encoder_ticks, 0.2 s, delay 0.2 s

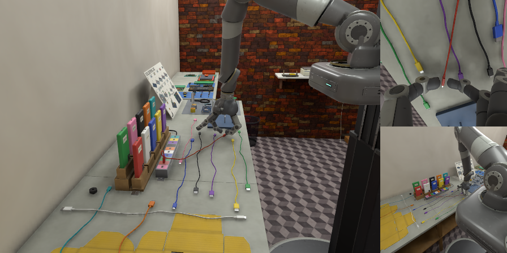R joints 24 62 -25 108 -105 -28 116, 417 -358 821, 5 -3 -100, 86 -50 6, 13, tips 0 -19 158, 30 121 161, 0 17 160, -30 120 161. Torso joints 905. Base. Camera 583 951 1338, 0 -94 -34, -100 1 -1
2319,2748,1762,3271,853,1733,3369,13,0,-19,158,30,121,161,0,17,160,-30,120,161,905,0,0,2048

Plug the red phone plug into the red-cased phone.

2303,2714,1727,3287,828,1695,3404,13,0,-19,158,30,126,156,0,18,160,-30,124,157,905,0,0,2048
